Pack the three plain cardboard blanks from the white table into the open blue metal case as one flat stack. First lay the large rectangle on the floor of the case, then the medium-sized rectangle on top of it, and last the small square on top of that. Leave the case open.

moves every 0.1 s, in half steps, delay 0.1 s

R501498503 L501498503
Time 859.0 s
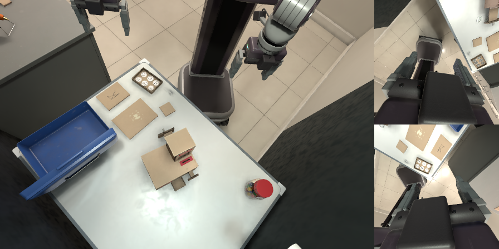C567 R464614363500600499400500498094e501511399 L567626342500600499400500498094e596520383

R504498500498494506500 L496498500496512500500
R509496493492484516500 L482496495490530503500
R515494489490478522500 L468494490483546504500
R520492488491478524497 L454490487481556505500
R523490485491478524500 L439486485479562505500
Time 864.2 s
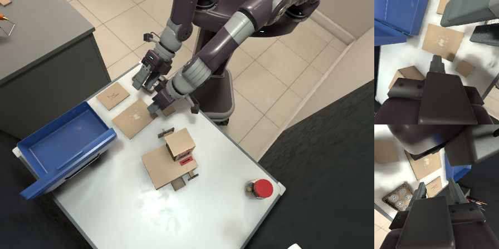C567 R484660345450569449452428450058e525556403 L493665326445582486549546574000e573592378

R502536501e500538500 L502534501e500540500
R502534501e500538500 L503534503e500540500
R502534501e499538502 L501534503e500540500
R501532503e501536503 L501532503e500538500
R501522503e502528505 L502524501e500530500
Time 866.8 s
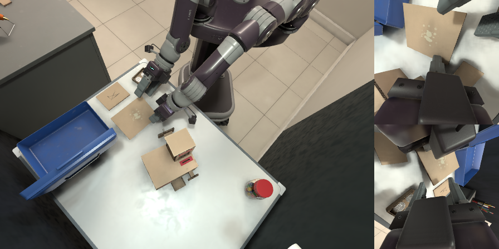C567 R484672346450569448452428450058e525570404 L494683325444582486549546574000e573611377

hold
R500498500
R498502499
R496508494 L506510500
R492516488e485510477 L506512500e500508500
R485522484500498500500e481516471
R482524480500498500497e480522473 L506514500
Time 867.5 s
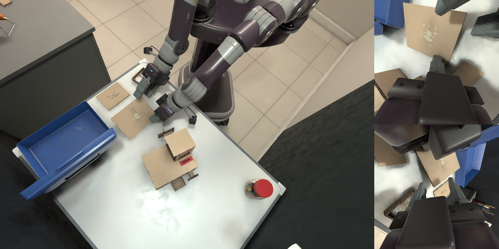C567 R483674344450569448452428450058e524572401 L494683324444581486549546574000e573611377

R482520480500498500500e481520476
R485516484500498500492
R491512490
R500506496500500500482 L511508500
R503500499 L517496500500498496500
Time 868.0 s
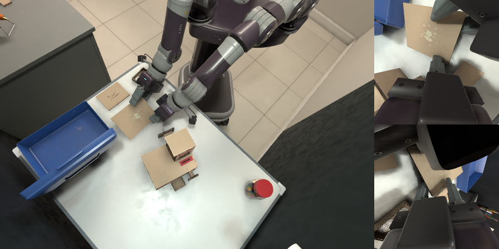C567 R479680340451570448452428449047e519577395 L494683324444581486549546574000e573611377

R500488496498502499490 L526490506501498492500
R498480495498502499490 L532474510499498491500
R498472495499500497490 L540466518497498490500
R498468495499500497490 L548462525495500492500
R492462493499502497490 L554462527495502492500
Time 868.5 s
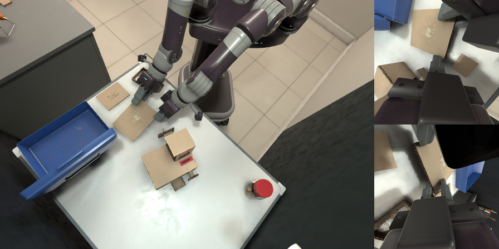C567 R479678339450569448453428449021e520575396 L500676325447583483549546574000e576600379

R488456487499502497491 L557458524495502490500
R488460487501502498493 L546454515495500492500
R486462486501502498494 L530470511
R487464489 L515484506
R490458492
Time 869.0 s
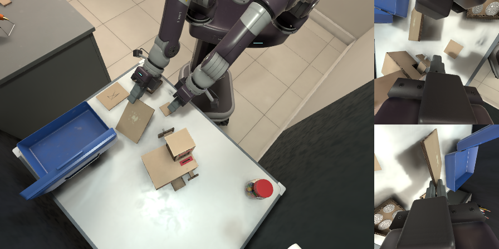C567 R475667336450569447453427450007e520569399 L511666330452585479551547572000e582584384

R495458496
R499464497
R502474501
R502488501500500500490
R502496501
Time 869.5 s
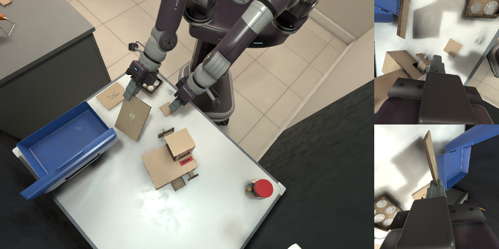C567 R474658334451570448452428450004e521563402 L512666330452585479552546572000e582583385

hold
hold
L503498503
hold
hold
hold
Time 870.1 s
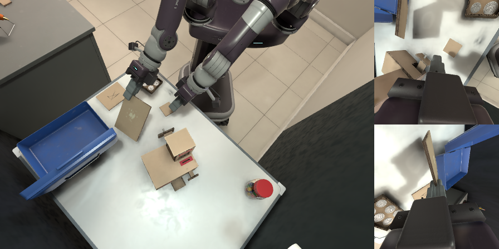C567 R474658334451570448452428450004e521563402 L512666330452585480552546572000e582583385

R486468520502502501500 L525494497502486501500
R470438538504504501500 L549488491504470500500
R455424545504506501500 L569480488504464500500
R440426539504506501500 L581476484504464501500
R428432530506508500500 L589474480506466502500
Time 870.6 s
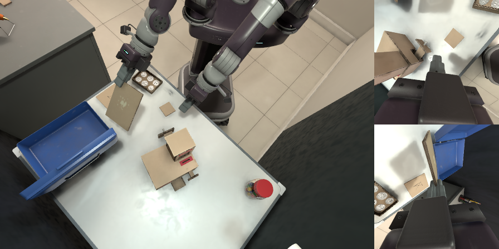C567 R466645341449571451451429449004e522556409 L523663327457586472535544582000e587577386

R421440521506508500500 L593474480506466500524
R428456509506506502500 L581478484504472500500
R437470502503506503500 L566482489504478500500
R445476498503506503500 L559484491504482500500
R443474493504504501500 L564482490503482499523
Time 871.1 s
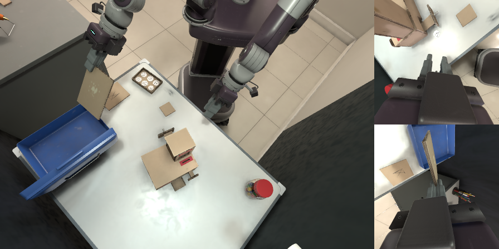C567 R447634344446572457448431449004e516548409 L544657323463587466512541591024e597568388

R428476485504504501500 L578480487503476499500
R416480474504506500500 L590476483504472500523
R412490460506508500500 L600476480506470500500
R415498448506508502500 L604478480506468500523
R424512437505508504500 L606484481504466500500
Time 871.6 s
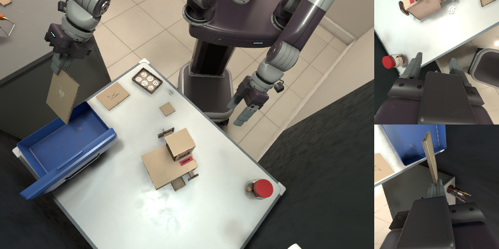C567 R427631337444575464445434449004e505554401 L566652319471588462489537592085e608561391

R438522427505508504500 L603488484504464500500
R462532419505508504500 L594494484506464500500
R485538417503506503500 L585502485506464500500
R502534428503504503500 L573512489506464500500
R511528444 L559520492504466500500
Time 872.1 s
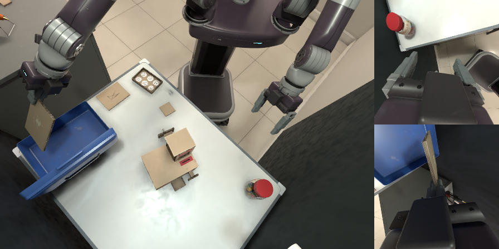C567 R415639316441576471443436449004e493573384 L591651314483590459459532586094e617558392

R513520460 L538526495503478499500
R512512475 L520528499
R509506486 L508518501
L504508501
hold
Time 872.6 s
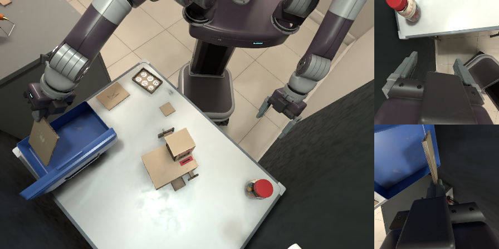C567 R418644307440575472443436449004e493581376 L598657313489590459448530580094e618560389

hold
hold
R502498501
hold
R504506500
R504518500
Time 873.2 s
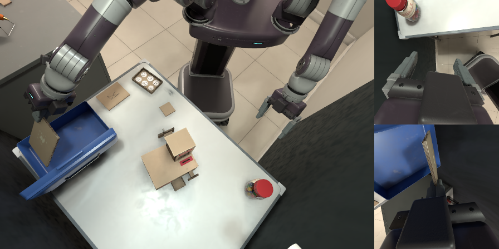C567 R418644307440575472443436449004e493581376 L598657313489590459449530580094e618560388

R503536499499500502500
R502548501
R504550501
R503546503
R505538504503500499500
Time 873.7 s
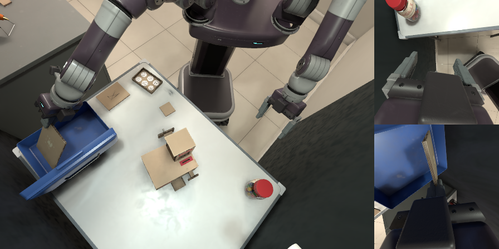C567 R418656307440575472443435449004e492585374 L598657313489590459449530580094e618560388

R508532507503500497510
R516528515507500494503
R523530519511500489497
R526534521512500485500
R524540522512500485506
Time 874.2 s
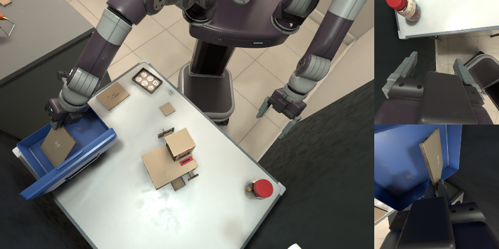C567 R421665309445580477440442445012e491588373 L598657313489590459449530580094e618560388

R521538519512500485500 L502498501
R520536516514500486505
R518540513514500486500
R513538511511500487505
R511530511508500490500
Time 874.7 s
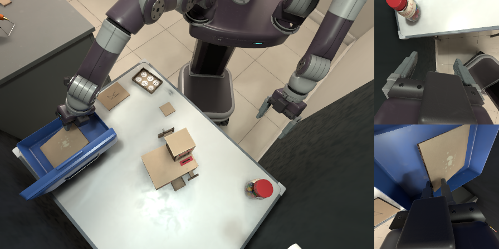C567 R426677313456589487433457439028e490594371 L598657313489590459449530580094e618560388

R510518508505500493505
R509506504
R507500505503500499507
R505498504
hold
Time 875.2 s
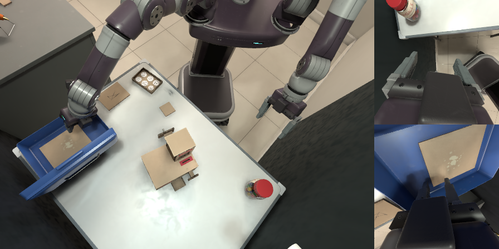C567 R428681315460591490431463438039e489598370 L598657313489590459449530580094e618560388

R504498501
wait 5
R501496503
hold
hold
hold
R506466507493514495500
R510434512488532491500
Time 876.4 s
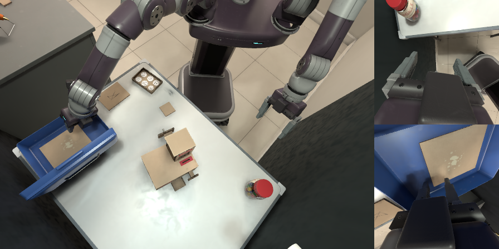C567 R428680315460591490430463439039e489597370 L598657313489590459449530580094e618560388

R517418524483544487500
R526422538482552487510
R538436553480558484500
R548456564479562481517
R556478573477562481500
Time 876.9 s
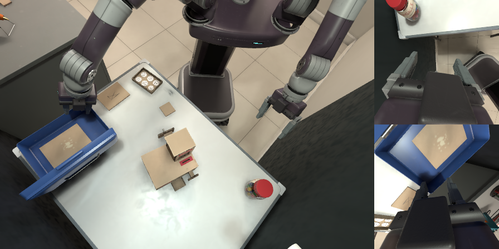C567 R435662324467594491407466483063e492581377 L598657313489591459449530580094e618560388

R558498578479562481517
R558518578480562479500
R557534575480562479510
R550546566479560481500
R543552555481556482500
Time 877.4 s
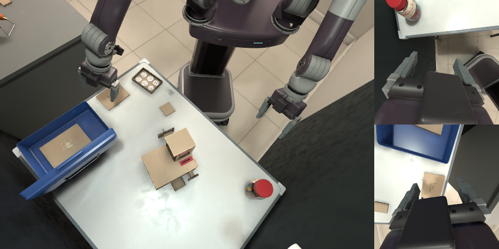C567 R449667343478597487410485542093e497566389 L598657313489591459449530580094e618560388

R532552540484546485500
R522548528487536489500
R513542516494520493500
R507532509
R505518504500500500500
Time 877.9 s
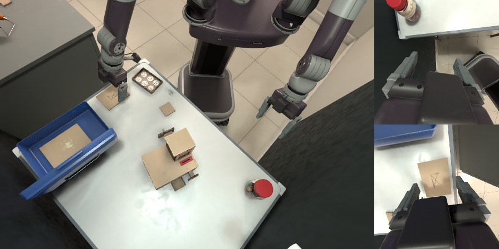C567 R455680351483597482428500570093e494567390 L598657313489590459449530580094e618560388

R503506503
hold
hold
hold
R503498499
R504502495
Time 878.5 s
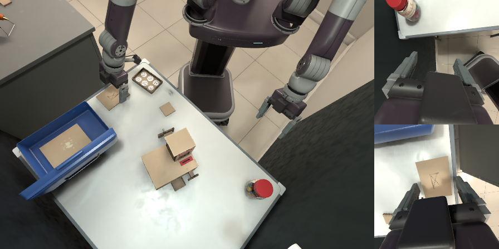C567 R455682351483597482428500569093e493569389 L598657313489590459449530580094e618560388

R505504498
R504506500
R502508501
R501510503
R501510503
